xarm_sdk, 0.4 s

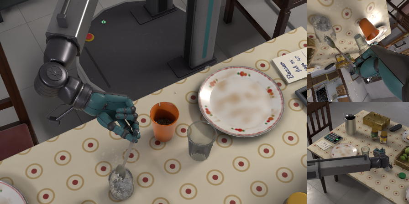R 426 769 209, -20 98 -6, -77 -20 -60, 0, tips 15 43 122, 23 55 121, 7 52 123, -8 29 64, -17 31 57. Camera 671 1319 1243, -27 -49 -83, -88 48 0
arm.set_servo_cartesian([426.0, 769.2, 208.8, -95.9, 52.7, 7.0])
arm.set_gripper_position(0)
arm.move_thumb(15.3, 42.5, 122.0)
arm.move_index(23.2, 55.5, 121.3)
arm.move_middle(6.5, 51.6, 122.5)
arm.move_ring(-8.0, 28.8, 64.2)
arm.move_little(-17.0, 31.1, 56.8)

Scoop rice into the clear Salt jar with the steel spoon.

arm.set_servo_cartesian([440.3, 775.1, 226.9, -97.1, 59.8, 3.0])
arm.move_thumb(20.1, 84.5, 91.0)
arm.move_index(20.8, 42.5, 116.3)
arm.move_middle(2.6, 25.6, 103.6)
arm.move_ring(-7.7, 29.1, 62.7)
arm.move_little(-16.2, 31.2, 58.3)
